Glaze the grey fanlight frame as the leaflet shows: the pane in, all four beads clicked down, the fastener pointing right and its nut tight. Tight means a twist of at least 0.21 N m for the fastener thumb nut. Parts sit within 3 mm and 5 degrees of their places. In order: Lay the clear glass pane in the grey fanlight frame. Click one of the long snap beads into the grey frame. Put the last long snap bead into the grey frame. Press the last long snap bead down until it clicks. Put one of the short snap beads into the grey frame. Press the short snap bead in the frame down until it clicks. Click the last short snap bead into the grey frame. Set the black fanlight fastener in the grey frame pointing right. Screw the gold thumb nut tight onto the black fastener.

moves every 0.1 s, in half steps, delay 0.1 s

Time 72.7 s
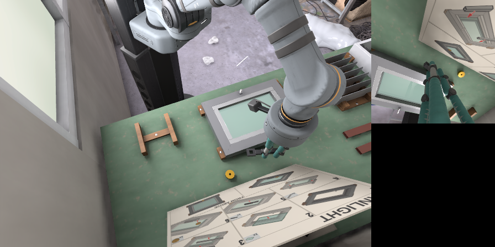C559 R548646309500600499497500400022e519544354

R482484540502558500500
R479492546502562500500
R477498548502566500500
R479500550502568502500
R479500550502568502500
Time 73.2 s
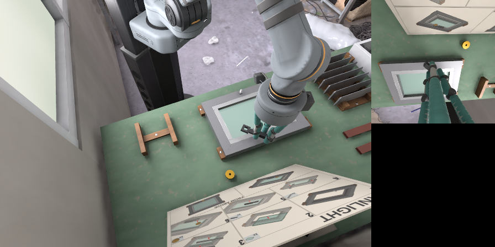C559 R543641321501600500445500417022e516535363

R479500548500568500500
R477500548500568500500
R477500550502568500500
R479500550502568500500
R479500548502568502500
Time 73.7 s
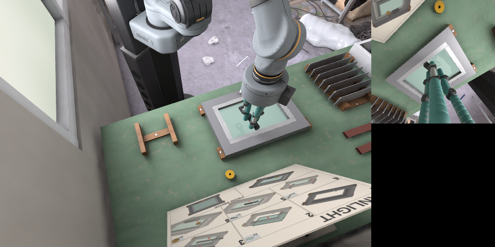C559 R537641334501600499405501468022e514528373

R479500548502568502500
R479500550502568500500
R477500550502568500500
R477500550502568502500
R479500548502568502500
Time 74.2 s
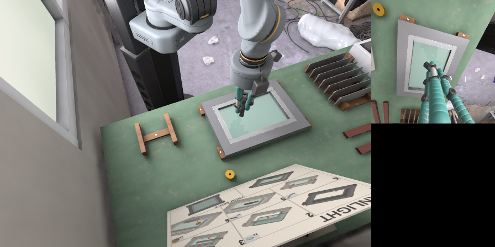C559 R531641348501600500405501532022e512524384

R479500548500568502500
R477502548500568500500
R479502548500566500500
R481504544502560502500
R484506535502548502500
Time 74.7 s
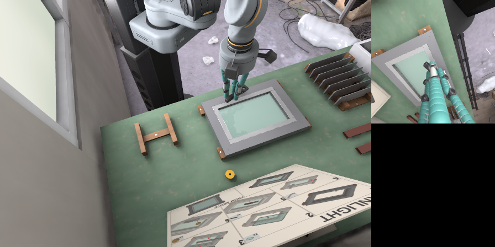C559 R525642362501600500444501583022e510521395

R490508523502534500500
R495506512502516500500
R498502504
hold
hold
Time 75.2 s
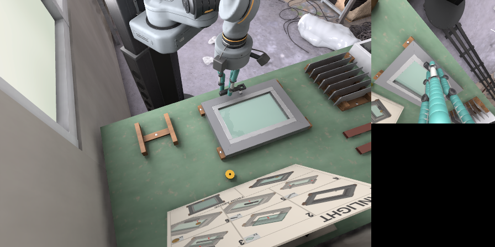C559 R522643367500600501468499595022e510520398

hold
R500504500498500500500
R502508500498502502500e514504505
R502512502e516506500
R500518502e513508491
R498520500
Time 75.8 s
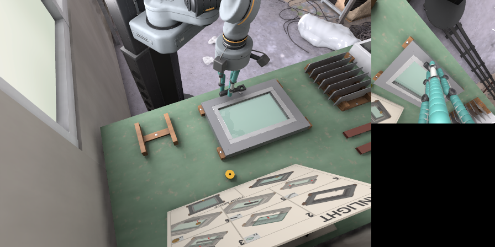C559 R523644368499600500469500595022e512521398

R498520498
R500516500
R500514500
R500512500e508508497
R500510500e508508499
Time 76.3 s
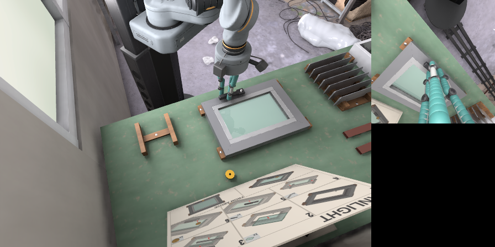C559 R523650367499600500468500595022e514523394

R500506500e504504500
hold
hold
hold
hold
R500502500500500500518
